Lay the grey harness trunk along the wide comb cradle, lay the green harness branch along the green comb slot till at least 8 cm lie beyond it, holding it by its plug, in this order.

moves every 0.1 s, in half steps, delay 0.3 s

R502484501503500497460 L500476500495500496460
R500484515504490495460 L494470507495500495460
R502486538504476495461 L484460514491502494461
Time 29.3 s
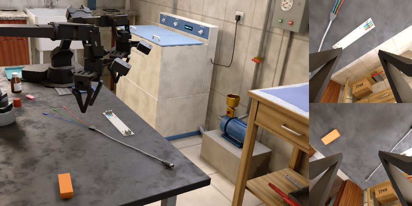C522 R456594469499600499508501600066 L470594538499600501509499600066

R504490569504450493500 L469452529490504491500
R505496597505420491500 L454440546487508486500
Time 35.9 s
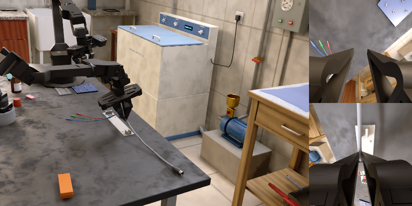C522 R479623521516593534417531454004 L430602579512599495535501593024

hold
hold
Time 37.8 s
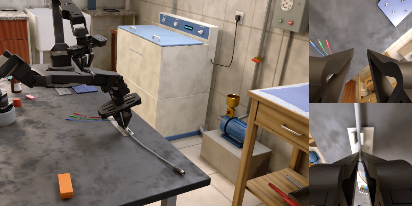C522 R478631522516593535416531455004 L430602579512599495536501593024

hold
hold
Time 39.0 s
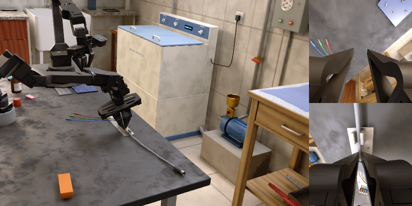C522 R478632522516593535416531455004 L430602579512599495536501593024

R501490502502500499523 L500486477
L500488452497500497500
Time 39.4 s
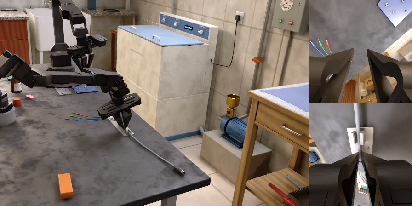C522 R478632522516593535416531455004 L430602579512599495536501593024

R502452501502500499500 L496500377
R509414496505500495500 L496506370501498498500
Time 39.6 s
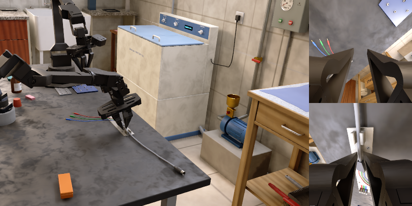C522 R479632522516592535416531455014 L430601577513599494535501594024

R523372477 L500518369499498498500
R541338455511500489500 L501532374
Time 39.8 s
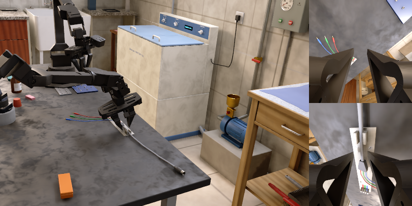C522 R479631522516592535417532455027 L430602567513599494535501594024

R557336426 L499556388497498497500
R565362406512502487500 L497578404
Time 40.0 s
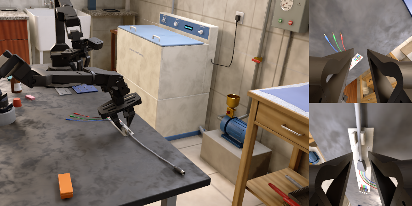C522 R478631521514593534416530454027 L430603558513599495534500594024

R561404398 L496588432496498499500
R553436405506502493500 L497586458
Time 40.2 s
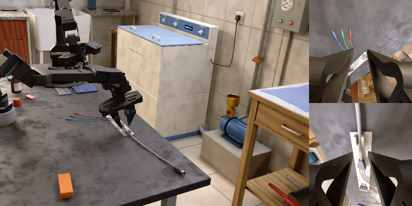C522 R480627518514593533416529454027 L430605551513599495534500594024

R541444424 L498570477498500499500
R534444445506502493500 L498556491
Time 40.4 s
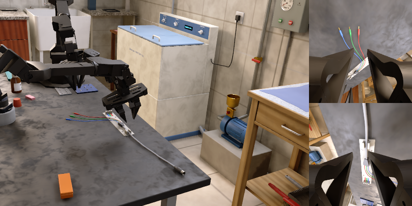C522 R485618512516592536417532454027 L429611543514599495533500594024

R522440466 L499536498
hold
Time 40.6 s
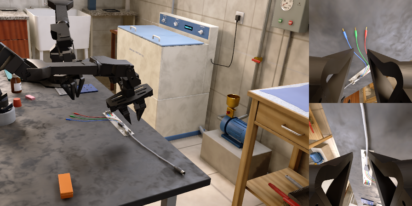C522 R489617504516592535417532454027 L429618539514599495532501595024

hold
hold
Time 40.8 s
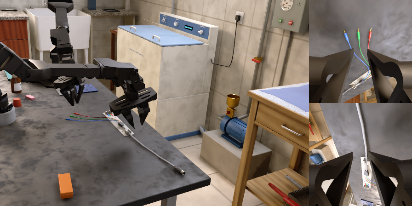C522 R492618498515592535416531455027 L429624538514599495532501595024

L492510500498492501500
L483520502495486505500
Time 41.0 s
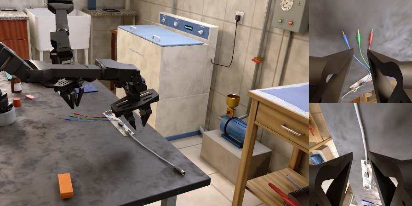C522 R493618497515592535416531455027 L429625538514599495533500595024

L481534503494480507500
L483542502492478508500
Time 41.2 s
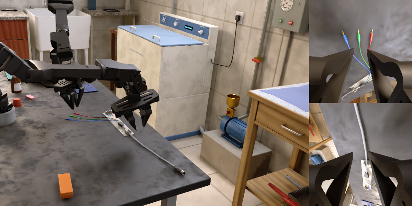C522 R493618497515592535416531455027 L429626538514599495533500595024

L489542501494482507500
L496538501
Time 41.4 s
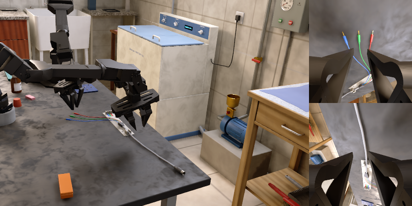C522 R493618497515592535416531455027 L428627539513599495530501596024

L499530502
L502522501498498499500
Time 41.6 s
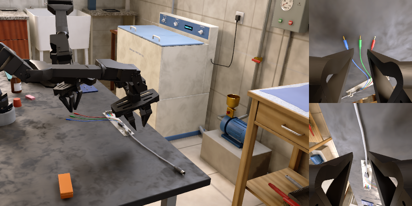C522 R493618497515592535416531455027 L426631539511599493522504597024

hold
L502508501
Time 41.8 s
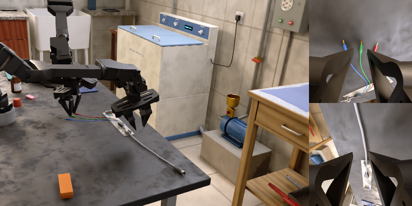C522 R493618497515592535416531455027 L426633539510599493520505598024

hold
hold
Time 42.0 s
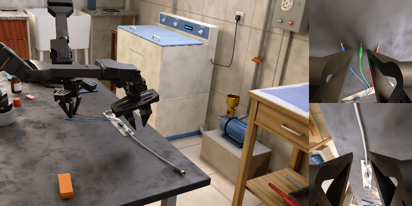C522 R493618497515592535416531455027 L426635539510599493520505598024

L502508501500498500477
hold
hold
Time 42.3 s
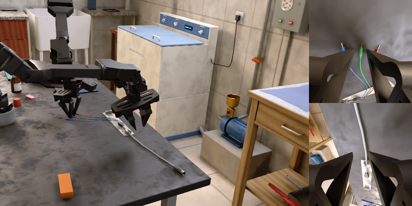C522 R493618497515592535416531455027 L426635539510599492520506598023

hold
hold
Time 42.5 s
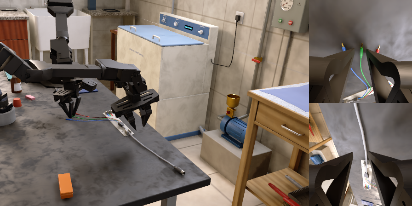C522 R493618497515592535416531455027 L426635539510599492520506598013

hold
hold
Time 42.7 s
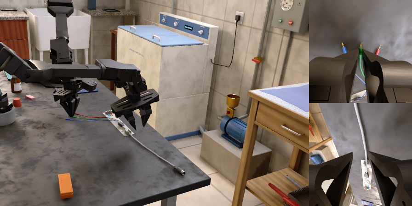C522 R493618497515592535416531455027 L426635539510599492520506598004

hold
hold
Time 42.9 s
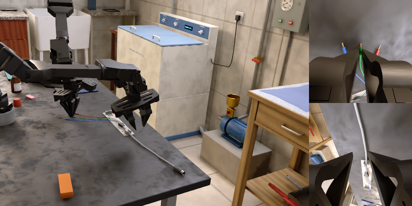C522 R493618497515592535416531455027 L426635539510599492520506598004

hold
hold
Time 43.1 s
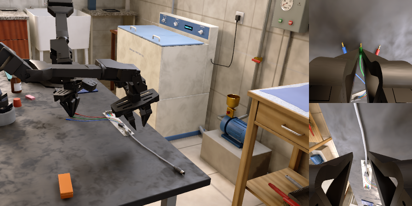C522 R493618496515592535416531455027 L426635539510599492519506598004

hold
hold
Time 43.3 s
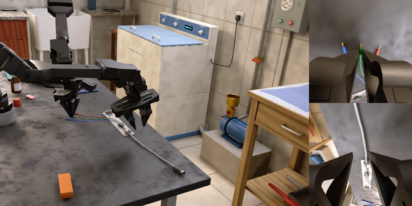C522 R493618496515592535416531455027 L426635539510599492519506598004

hold
hold
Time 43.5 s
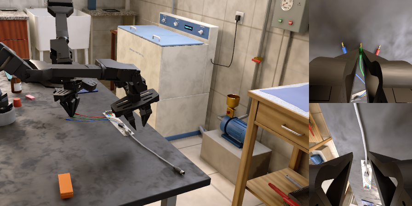C522 R493618496515592535416531455027 L426635539510599492519506598004

hold
R504440501 L505478497498498499500
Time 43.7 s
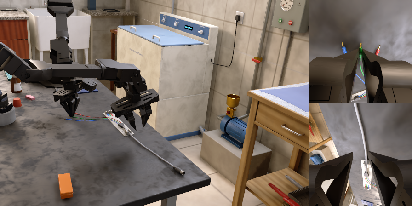C522 R493618496515592535416531455027 L426635539510599492519506598004

L506448493495498496500
L513412497493502496500
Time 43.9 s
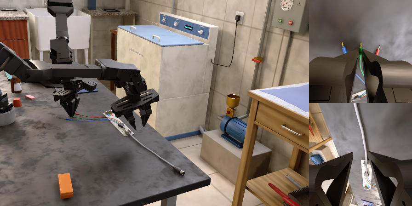C522 R493618496515592535416531455027 L426635539510599492519506598004

L524378502489508495500
L537366525487522494500
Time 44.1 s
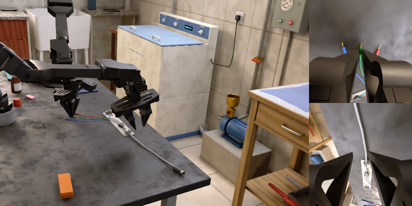C522 R493618496515592535416531455027 L426635539510599492519506598004

L544376551487536494500
L550402569489550495500
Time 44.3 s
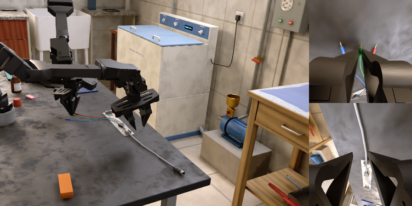C522 R493618496515592535416531455027 L426632540510599494520504598004

L552430583491556495500
L556454584491560495500
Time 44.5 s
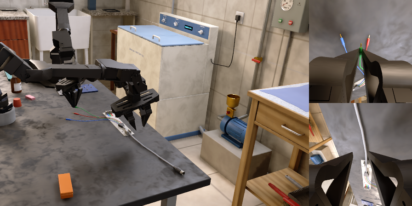C522 R493618496515592535416531455027 L429624542510599492527505596004

L557470582491560495500
L558484578489562493500
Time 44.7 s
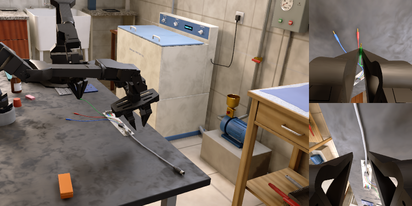C522 R493618496515592535416531455027 L432618548509599489541506591004

L554498575491558494500
L543510570491544494500
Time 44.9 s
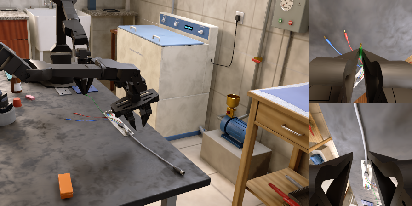C522 R493618496515592535416531455027 L436617555507599488557506582004

L531518562491526494500
L517518550493512496500
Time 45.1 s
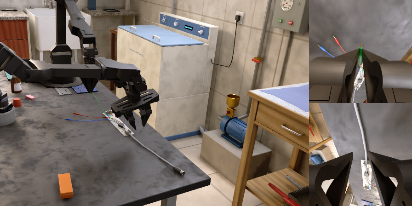C522 R493618496515592535416531455027 L441617561505599486571507570004

L507512541
L500506531
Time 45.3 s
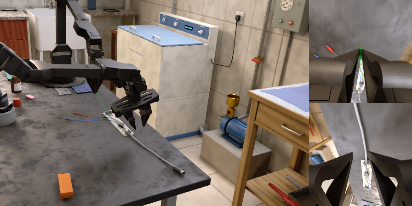C522 R493618496515592535416531455027 L444620567503599485579507560004

L498498524
L498492514493500494500
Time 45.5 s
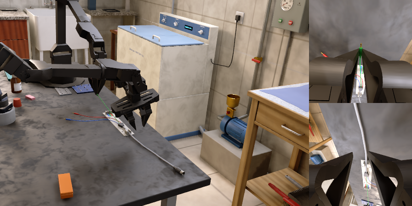C522 R493618496515592535416531455027 L445623571503599484581507558004

hold
hold
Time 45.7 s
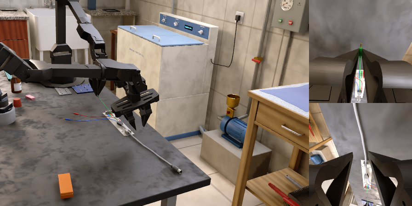C522 R493618496515592535416531455027 L444625574502599484581507558004

hold
hold
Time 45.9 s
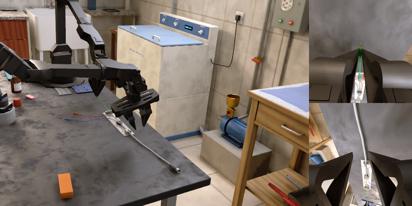C522 R493617496515592535416531455027 L444626575502599484581507558004

hold
L509468498
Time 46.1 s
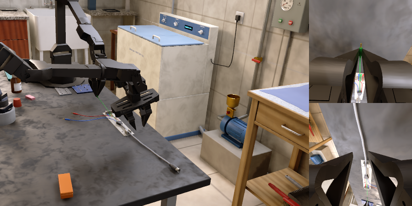C522 R493617496515592535416531455027 L444627575502599484581507558004

L515458500
L516452502
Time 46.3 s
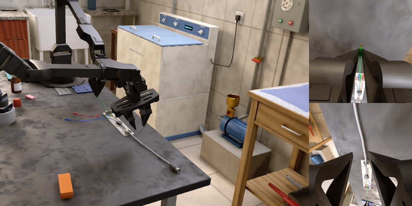C522 R493617496515592535416531455027 L444627575502599484581507558004

L519450499
hold
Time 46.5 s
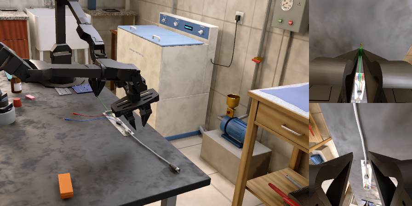C522 R493617496515592535416531455027 L444626576502599484581507558004

hold
hold
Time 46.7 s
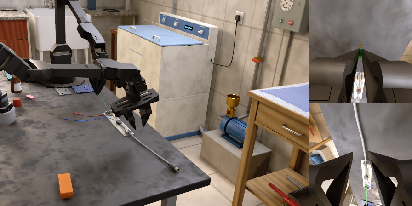C522 R493617496515592535416531455027 L444625576502599484581507558004

hold
L505482495
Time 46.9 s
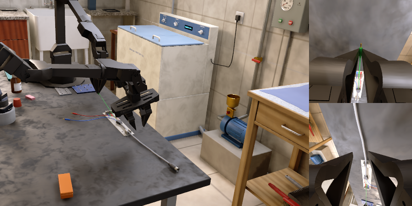C522 R493617496515592535416531455027 L445623577502599484581508558004

L501494498495500495500
L496512499497500497500
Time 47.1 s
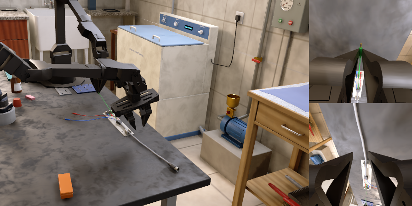C522 R493617496515592535416531455027 L445623577502599484581508558004

L491526502498500499500
L491534502
L493538504
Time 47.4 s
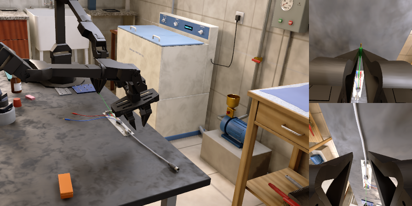C522 R493617496515592535416531455027 L445624577502599484581507558004

L496538505
L496536505
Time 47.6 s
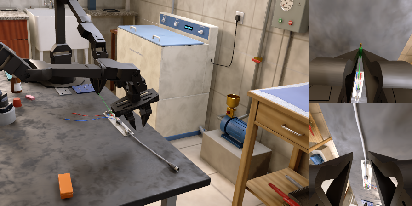C522 R493617496515592535416531455027 L445625577503599484581507558004

L498532506
L499526504
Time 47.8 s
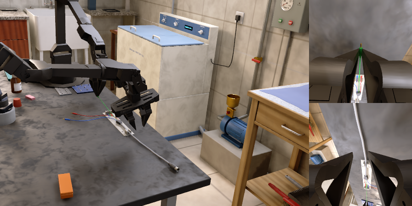C522 R493617496515592535416531455027 L444628577503599483581508558004

hold
hold
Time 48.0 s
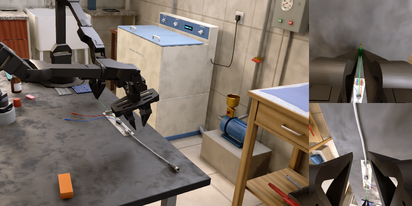C522 R493617496515592535416531455027 L444631578502599483581508557004

hold
hold
